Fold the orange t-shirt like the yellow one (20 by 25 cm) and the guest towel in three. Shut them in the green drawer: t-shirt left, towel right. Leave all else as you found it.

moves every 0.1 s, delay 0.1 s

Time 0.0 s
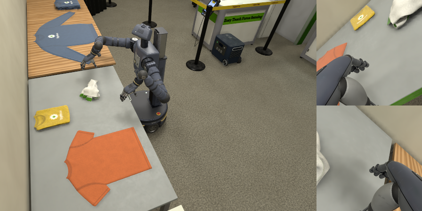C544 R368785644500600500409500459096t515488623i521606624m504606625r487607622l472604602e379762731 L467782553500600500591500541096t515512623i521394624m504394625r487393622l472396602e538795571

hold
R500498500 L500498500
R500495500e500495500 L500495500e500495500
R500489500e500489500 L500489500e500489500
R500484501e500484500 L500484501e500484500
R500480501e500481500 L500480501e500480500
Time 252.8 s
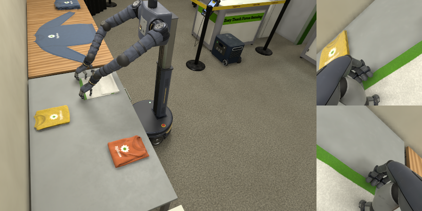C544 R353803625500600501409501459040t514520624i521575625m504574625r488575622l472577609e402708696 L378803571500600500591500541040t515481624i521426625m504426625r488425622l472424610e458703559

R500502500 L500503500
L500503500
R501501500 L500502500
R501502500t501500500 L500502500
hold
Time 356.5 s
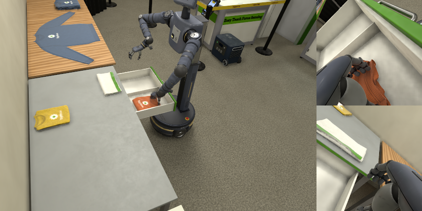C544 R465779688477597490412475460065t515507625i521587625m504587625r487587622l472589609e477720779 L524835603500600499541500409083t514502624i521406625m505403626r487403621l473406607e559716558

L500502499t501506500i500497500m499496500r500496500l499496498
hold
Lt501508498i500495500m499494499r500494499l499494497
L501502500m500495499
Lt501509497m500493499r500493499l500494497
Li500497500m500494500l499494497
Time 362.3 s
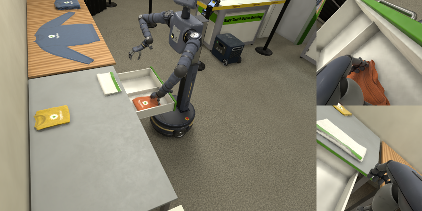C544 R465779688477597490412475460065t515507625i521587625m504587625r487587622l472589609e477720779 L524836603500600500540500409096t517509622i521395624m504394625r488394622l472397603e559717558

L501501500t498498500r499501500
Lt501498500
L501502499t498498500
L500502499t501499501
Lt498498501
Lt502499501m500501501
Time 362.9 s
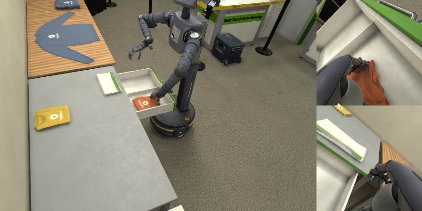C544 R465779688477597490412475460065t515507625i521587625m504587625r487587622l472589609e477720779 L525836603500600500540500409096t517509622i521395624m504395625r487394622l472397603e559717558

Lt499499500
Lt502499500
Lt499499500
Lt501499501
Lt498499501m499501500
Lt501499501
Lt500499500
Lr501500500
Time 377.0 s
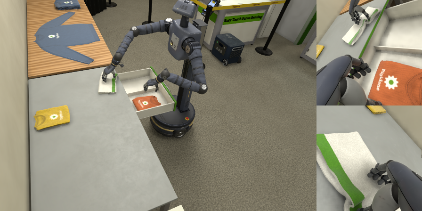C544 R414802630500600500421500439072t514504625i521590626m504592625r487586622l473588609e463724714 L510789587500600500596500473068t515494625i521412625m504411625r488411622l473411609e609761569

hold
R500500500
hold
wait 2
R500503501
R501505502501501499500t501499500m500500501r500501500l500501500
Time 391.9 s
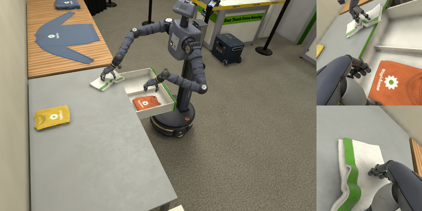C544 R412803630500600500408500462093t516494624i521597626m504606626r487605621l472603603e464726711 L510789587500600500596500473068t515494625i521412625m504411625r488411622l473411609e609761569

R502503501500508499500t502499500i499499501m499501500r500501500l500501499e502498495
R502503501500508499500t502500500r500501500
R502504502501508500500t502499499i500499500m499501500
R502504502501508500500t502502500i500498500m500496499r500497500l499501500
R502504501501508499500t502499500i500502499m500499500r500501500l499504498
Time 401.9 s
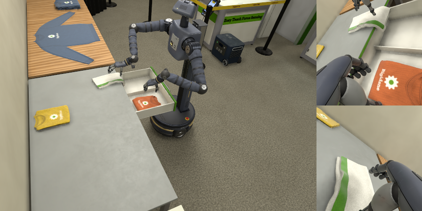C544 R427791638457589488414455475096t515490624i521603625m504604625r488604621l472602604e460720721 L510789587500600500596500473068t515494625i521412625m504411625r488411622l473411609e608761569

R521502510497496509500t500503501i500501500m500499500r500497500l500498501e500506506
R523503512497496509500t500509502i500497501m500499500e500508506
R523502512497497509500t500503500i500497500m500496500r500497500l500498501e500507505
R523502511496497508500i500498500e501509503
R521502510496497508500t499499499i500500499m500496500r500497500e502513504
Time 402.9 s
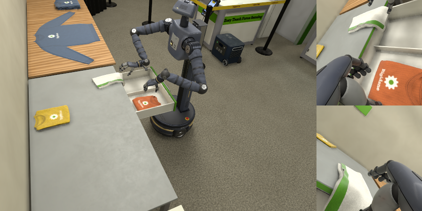C544 R447793648434570473435429472083t515498625i521595627m504596625r488596621l473597606e462733727 L510789587500600500596500473068t515494625i521412625m504411625r488411622l473411609e609761569

R511521507498498506500t500501499i500497498m500497500r500498500l500498501e511531510
R509523506498498505500t500504500i500503499e512530509
R505522504497499505500t500500499i500505498r500498500e513528508
R502520502497500504500t500499500i500499499e514526506
R500519500498500503500t500499500i500497500m500499500l500499500e512521503
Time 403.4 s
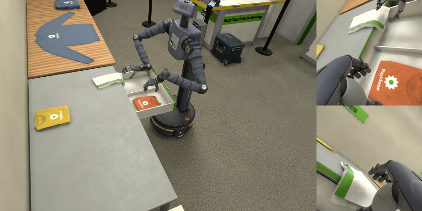C544 R451804651429562468443422474079t515502624i521599626m504593625r488593621l472595607e468749732 L510789587500600500596500473068t515494625i521412625m504411625r488411622l473411609e609761569

R499516499499500503500i500496500
R498513499499500503500t500502500i501500500
R497510499t500506500i500498500m500499500
R497507499500500501500t500501500i500501500
Rt500498500i500497500m500500501l500498501
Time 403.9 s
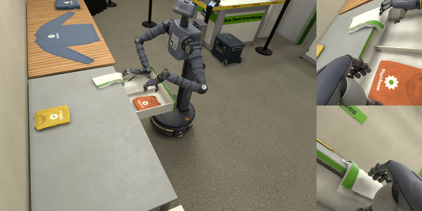C544 R450811650426559467447419476073t515505624i521594626m504592625r488593621l472594607e473756732 L510789587500600500596500473068t515494625i521412625m504411625r488411622l473411609e609761569

Rm500501500
hold
Rt500499500l500501500
R499501500t500498500i500501500m500501500r500501500l500503499
R499502500499501501500
R498502500498501502500t500497500i500503500m500503500r500503500l500503499
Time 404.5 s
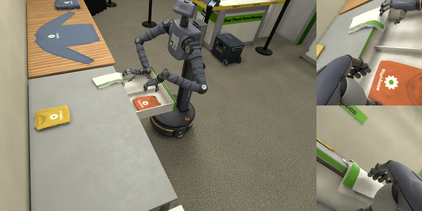C544 R450812650426558467447419476076t515502625i521592626m504593625r488593621l472594608e473757732 L510789587500600500596500473068t515494625i521412625m504411625r488411622l473411609e609761569

R497503500498502503500
R496504500499503504500t500496500i500505500m500504500r500504500l500504498
R495505499499503505500
R494504498498503504500t500495500i500504500m500505500r500504500l500504498
R493504498498503504500m500503500
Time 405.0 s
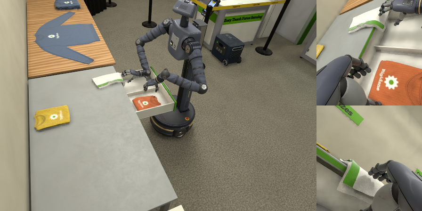C544 R448813650421553468451415480086t515497624i521598626m504597625r488598621l473597606e475760729 L510789587500600500596500473068t515494625i521412625m504411625r488411622l473411609e609761569

R492504498498504504500t500496500i500503500m500504500r500504500l499505498
R493503498498504504500
R492502498499503503500t500497499i500503499m500503500r500503500l500503498
R491502497499503503500
R490502496499503503500t500498499i500503499m500503500r500503500l500502499
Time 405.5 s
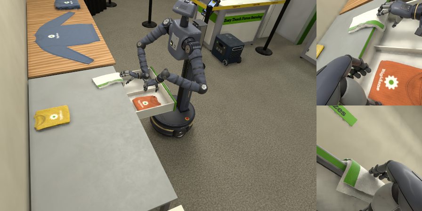C544 R444815649416546472456411486096t515491624i521602625m504602625r488603622l472602604e479763725 L510789587500600500596500473068t515494625i521412625m504411625r488411622l473411609e609761569

R489501496499503503500m500502500r500502500
R488500496499503502500t500498500i500505499m500502500r500502500
R488501496500503502500e506506495
R488501495500503501500m500501500r500501500l500501500
R488501495500502501500
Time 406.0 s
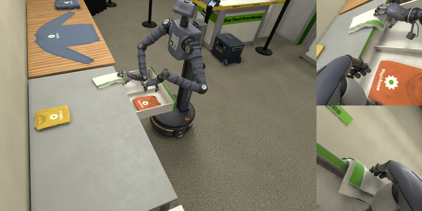C544 R438815647413542475459409489096t515488623i521605624m504605625r488606622l472604603e481766721 L510789587500600500596500473068t515494625i521412625m504411625r488411622l473411609e609761569

R487500495
R487500495
R487499495
R489499496
R493499497t500501500i500499501m500499500r500499500l500501499
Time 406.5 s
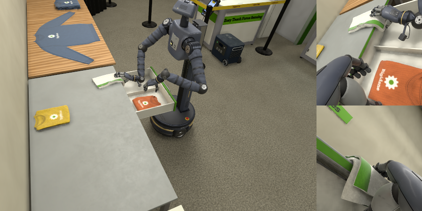C544 R431815644411541478461409490096t515488623i521606624m504606625r488607621l472603603e483766718 L510789587500600500596500473068t515494625i521412625m504411625r488411622l473411609e609761569

R498498499
R501496500t500503501i500496502m500497500r500496500l500499500
R502495501m500497500l499501500
R503495502t500505501i500494501m500495500r500495500l499499500
R504494502i500497500m500496500
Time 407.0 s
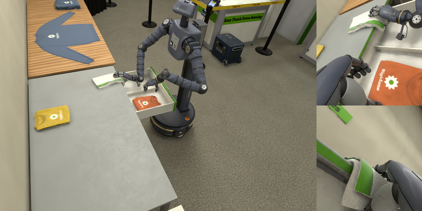C544 R429814643412541477460409490096t515490624i521602626m504603625r488603622l473600605e482765718 L510789587500600500596500473068t515494625i521412625m504411625r488411622l473411609e609761569

R504494502t500506500i500500499m500495500r500495500
R504495502m500496500l500498501
R504496502t500505500i500498498m500495500r500495500l500496502
R503497501t500506501i500505499m500498500r500497500l500497502
R503497501t501516501i500499500m500496500r500497500l500498502
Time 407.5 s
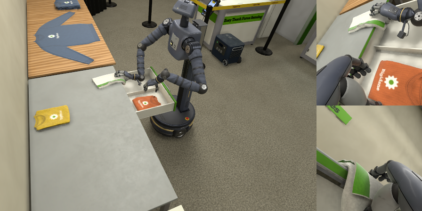C544 R431811644412541477460409490082t515498624i521595627m504596625r488596621l472597606e480764720 L510789587500600500596500473068t515494625i521412625m504411625r488411622l473411609e609761569

R504497501t500502500i500500499m500496500r500496500l500497501
R504497501t500500499i500492499m500495500r500495500
R504497502i500494498m500496500r500496500l500497501
R503497502500500499500t500503500i500493499m500495500r500495500l500498501
R503497502500499499500t500508500i500499500m500497500r500496500l500498500
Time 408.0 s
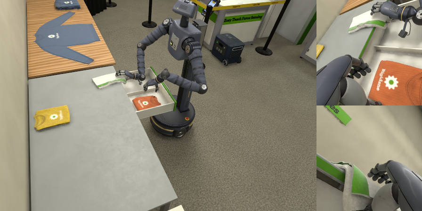C544 R433810645412541478460409490070t515505624i521590626m504590625r488590621l473589609e480764721 L510789587500600500596500473068t515494625i521412625m504411625r488411622l473411609e609761569

R503498502t501518499i500495501m500494500r500495500l500498500
R504498501t500501500i500498500m500499500r500495500l500497500
R504498501t500506500i500491500m500496500r500493500l500494500
R503498501t499495500i500497500r500498500l500499500
R503499501500499499500t499500500i500501500m500499500r500497500l500497499
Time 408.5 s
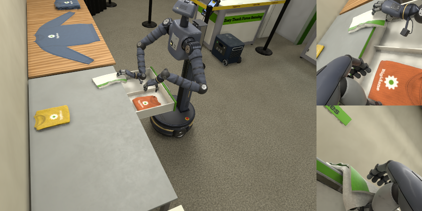C544 R435809646412542477460409490055t515515624i521584626m504585625r488583621l473585610e479763723 L510789587500600500596500473068t515494625i521412625m504411625r488411622l473411609e609761569

Rt500497500i501500500m500498500r500501500l500501500
R501500501i500499500
Re498497498
hold
hold
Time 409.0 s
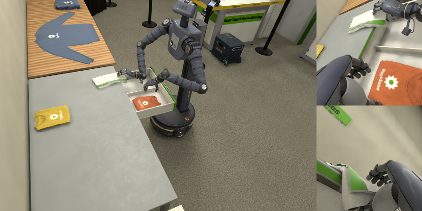C544 R436809646413542476459409489053t515513624i521581626m504581625r488581621l473583610e478763724 L510789587500600500596500473068t515494625i521412625m504411625r488411622l473411609e609761569

hold
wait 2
R502498501501499499500t500504500i500496500m500496500r500496500l500498500
R504497501t500505500i500498500m500499500r500494500l500494500
R504496502501498498500t500503500i500497500m500497500r500497500l500499500
R505497502501498498500t500504500i500494500m500495500r500495500l500494499
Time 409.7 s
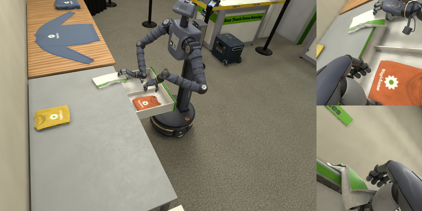C544 R437808646413543476458410488048t515516624i521579626m504579625r488578622l473580610e477762724 L510789587500600500596500473068t515494625i521412625m504411625r488411622l473411609e609761569

R504497502501498498500t500504500r500495500l500492499
R504498502501498498500t500508500i500491500m500492500r500492500l500490500
R503499502501497498500t500510500m500495500r500495500l500495500
R503500502500497498500t500504500i500493500m500495500r500495500l500495500
R503501502500498497500t500504500i500493500m500495500r500495500l500495500
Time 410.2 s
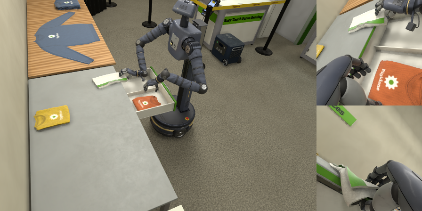C544 R439807647416547473455412485030t515524625i521569626m504570625r488569622l473570609e475760728 L510789587500600500596500473068t515494625i521412625m504411625r488411622l473411609e609761569

R503502501501498498500t500504500i500493500m500495500r500495500l500495500
R502501500t500505500i500493500m500495500r500495500l500495500
Rt500505500i500492499m500495500r500495500l500495500
R500500500500500499500t500505500i500491499m500494500r500495500l500495500
Rt500506500i500492499m500494500r500495500l500495500
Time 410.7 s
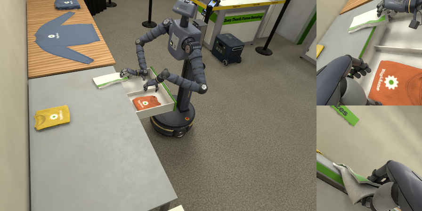C544 R440807647418550471454413483016t515530625i521560626m504563626r488561622l472562609e475759730 L510789587500600500596500473068t515494625i521412625m504411625r488411622l473411609e609761569

Rt500506500i500492499m500494500r500495500l500495500
Rt500508499i500491498m500494499r500495500l500495500
Rt500504499i500495499m500493499r500495500l500495500
Rm500493499r500495500l500495500
Rm500493499r500495500l500495500
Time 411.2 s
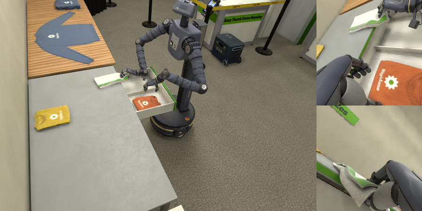C544 R440807647419550471453414483009t515532626i522555627m504555626r488554622l472554609e475759730 L510789587500600500596500473068t515494625i521412625m504411625r488411622l473411609e609761569

Rm500493499r500495500
Rt500513497i499492497m500497498
Rt501522494i499487496m500495497
Rt503530489i498483493m501493495
Rt503530489
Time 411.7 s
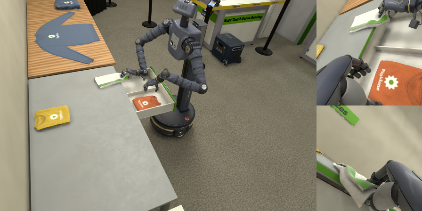C544 R440807647419550471453414483006t515532626i521554627m504552626r488548622l472549609e475759730 L510789587500600500596500473068t515494625i521412625m504411625r488411622l473411609e609761569

Ri499483493m501492496
hold
hold
hold
hold
hold
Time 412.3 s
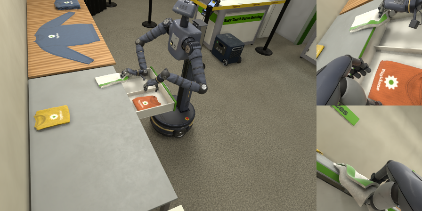C544 R440807647419550471453414483005t515533626i522553626m505553626r487549623l472549609e475759730 L510789587500600500596500473068t515494625i521412625m504411625r488411622l473411609e609761569

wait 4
L495499502t500499500i500501500m500501500r500501500
R500500500 L490497504500501500500t500497500i500502500r500503500l499500500e486509503
L485496506t500498500m500503500e479513505
R500500501500499500500 L481495508500501500500t500495500i500503500m500502500r500504500l499502500e475514506
R501500501 L477495510500502500500t500498500m500503500l500500499e469513507
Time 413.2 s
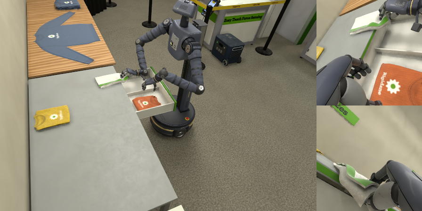C544 R440807647419550471453414483005t515533626i522553626m505553626r487549623l472549609e475759730 L505787589500600500596500472064t515492625i521414625m504413625r488414622l473413610e604764570

R502500501 L474494511t500495500i500504500r500504500l500502499e466512508
R502500501500500499500 L472494512500502500500t501485499i500508500m500505500l499500499e464511508
R502500500 L471494513500502500500t500496500i500504500m500505500r500504500l499497498e463510509
R501500501500499499500 L470495513500502500500m500502500l499499498e461513516
R502500501 L470495513499502501500t499503500i500502500m500504500r500504500l499494498e460516525
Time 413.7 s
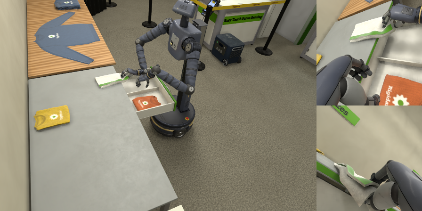C544 R441807648419551470452414482005t515533626i522553626m505553626r487549623l472549609e475759731 L491785595500600500595500468047t515482624i521421625m504419625r488419622l473418611e585770575

R502500501 L471496514499502501500t500497500m500501500l499503498e461516529
R503500501501500499500 L471497514500502500500t500490499i500505500m500502500r500504500l499506499e464510524
R503500501 L471498514500502500500t500499500i500501500l500504500e468502516
R502500501500499499500 L470499513500502500500t500493498i500505499m500505499r500504500l500504500
R503500501500499499500 L470500513500502500500t500501500i500503500m500504500
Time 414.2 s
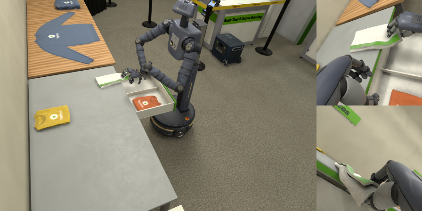C544 R443807648420552470451415481005t515533626i522553626m505552626r487549623l472549609e474759731 L475783602500600500594500465041t515479624i521425625m504422625r488424622l472421609e565776586

R503500501 L470500513500502501500t500499500i500504500m500505500r500504500l500504500
R503500501500500499500 L469500513500502501500m500504500l500503500
R504500501 L468501512500503501500t500496500i500502500m500501500r500504500l500504500
R504500501501499499500 L467502512t501485497i500507499m500503499
R504500501501499499500 L467503513500502500500t500497500i500504500m500505500r500504500l500504500
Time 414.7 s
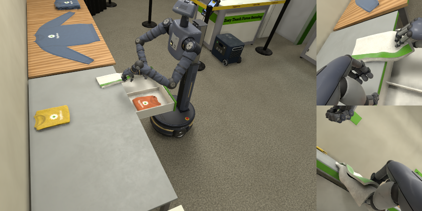C544 R444808649421554469450416481005t515533626i522553626m505552626r487549623l472549609e474759732 L458783609500600500592500461032t515475624i521430625m504428625r488430622l473428609e551772591

R503500502 L468503513499502500500t500501501
R504501502500500499500 L470503514499502501500t499502502i500502501m500504501r500504500l500504500
R504501502500500498500 L472503515500502501500t500501500i501500500m499500500l500503500
R504500501501500498500 L474503517500502501500t501492498i500505499m500503499r500504500l500504500
R504500501 L477504519t500497500i500504500m500504500l500503500
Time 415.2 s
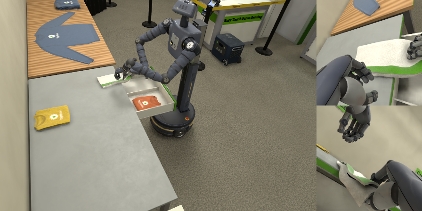C544 R446808650423556469448417480005t515532626i522553626m505552626r487549623l472549609e474759734 L442785616501600500590499457023t515471624i521435625m504433625r488435622l473433609e537766598

R504500501500499499500 L479505521t500497500i500502500m500501500r500503500l500504500
R504501502500498499500 L480505525t501488497i500506498m500503499r500503500l500503500
R504501502501498499500 L481505528t500498501i500504500m500505500r500505500l500505500
R505501501501498499500e497497500 L481506531t499500502i500502501m500504501e485489513
R505501501501498498500 L482508530t499502502i500501501m500504501r500503500l500504500e486486508
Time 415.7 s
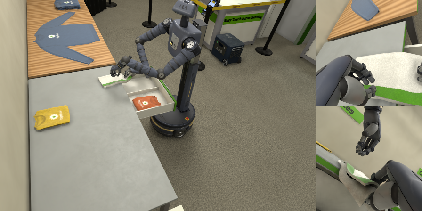C544 R448809650425558468447418477005t515532626i522553626m505552626r487549623l472549609e474758735 L431788629500600500590500456008t516463623i521442625m504439625r488441622l473439609e528761607

R505500501 L485510525t500499500l500502500e488487505
R504500501500499498500 L490512521t501492497i500505499m500503499r500504500l500504500e491490504
R503501501 L495514514t500497500i500503500m500504500e496495501
R502501501501500499500 L498515508t500498501i500504501m500505500r500505500l500505500e499497498
R502501501501500499500 L501516504t499499501i500503500m500505500e501500497
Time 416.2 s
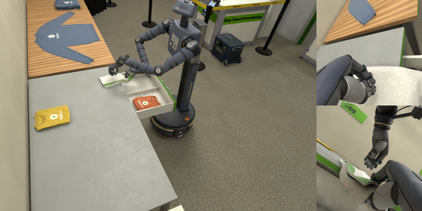C544 R451809651427560467445420476005t515532626i522553626m505552626r487549623l472549609e473757736 L425795641500600499590500456000t515460624i521445625m504444625r488446622l473444609e522755610

R502500500 L502513502t500497500i500504500m500503500e502502497
R501500500500500499500 L502508501t501486495i500508497m500504498
Lt503475489i499514494m500507497
Lt503473486i498516492m500508496
Lt503483492i498511495m501504498
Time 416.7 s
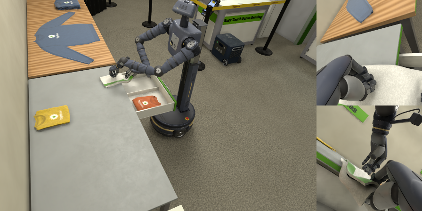C544 R451809651428561467444421475005t515532626i522552626m505552626r487549623l472549609e473757736 L425799641500600500590500457000t515454623i522448626m504450624r488449622l473447609e523756609

Lt501495497i497505498m501501499
L501501500t500506502i497498501m500499500
L501502501t501506502i500500501
L501503501t500506501i500501500
L500503501i500501500m500499501
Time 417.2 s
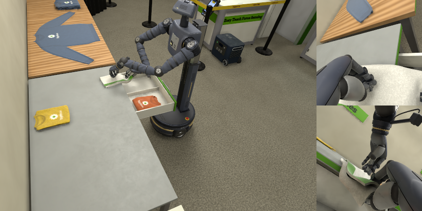C544 R451809651428561468444421475005t515532626i522552626m505552626r487549623l472549609e473757736 L426800641500600500590500457000t514451621i522448626m503449624r488449622l473447609e523756609

L500503500
L501503500t500504501i501499500
L501503500501501500500
L501503500i500499500r500504500l500503500
L501503500t502492497i499505498m500502499l500504500
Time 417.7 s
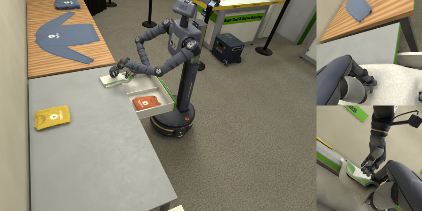C544 R451809651428561468444421475005t515532626i522552626m505552626r487549623l472549609e473757736 L426801642500600500590500456000t513453620i523451625m503450625r488449622l473448609e523757609

L501503501t504480491i498511494m501505497e500499498
L501502501t505475487i497514492m501507496e499498497
L500501500i496512493e499498498
hold
Lt506479488
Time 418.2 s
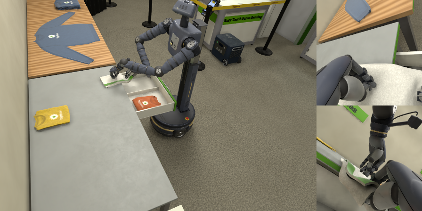C544 R451809651428561468444421475005t515532626i522552626m505552626r487549623l472549609e473757736 L426802642500600501590501456000t512449620i520453624m503449625r488453622l473451609e523756608

Lt507479489i499513494
R501500500 L501501500
R503501501501500499500 L503501500t506479489
R505501501501500498500 L505502500
R506501501502500497500 L507502500m502509496
R508502501502500497500 L507502500
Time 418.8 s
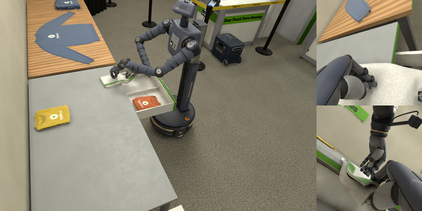C544 R452810651429562468443422475005t515532626i522552626m505552626r487549623l472549609e473757736 L427803642500600501590501456000t514446620i523453624m503449625r488453622l473451609e524757608

R509503501502500497500 L507502500
R510504501502500496500 L508502499i496513493
R510504501502500495500 L508502499
R511505502502500495500m500492496 L507501499
R511505502502500496500 L506501499
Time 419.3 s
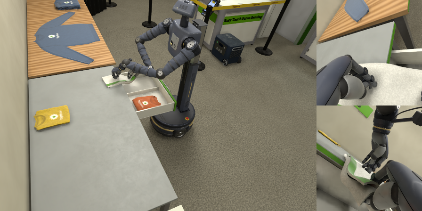C544 R457811652433568470438427472005t515532626i522552626m505552626r487549623l472549609e474758737 L431803642499600501590501456000t514446620i522453624m504448625r488453622l473451609e527760605

R511505502502500496500 L504502499
R511505502502500495500e500500499 L502502499
R511505503502500495500
R511505503502500495500 L500501498t505480488
R512506503502500495500 L500501498
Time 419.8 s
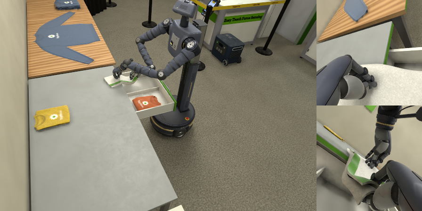C544 R462814653438574473433432470005t515532626i522553626m504552626r487549623l472549609e475759737 L433803642500600501590501456000t514446620i522453624m504449625r488453622l473451609e529761604

R511506503502500495500
R510505503502500495500
R509505503502500495500
R508504502502499496500
R506504501502499497500
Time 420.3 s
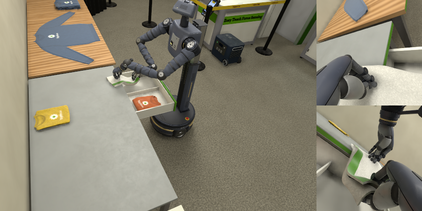C544 R468816655444579475428439468005t515532626i522552626m504552626r487549623l472549609e476760738 L433803641500600501590500456000t514446620i522453624m504449625r488453622l473451609e529761604

R505503501
hold
hold
hold
R502503501500500498500
R504504501
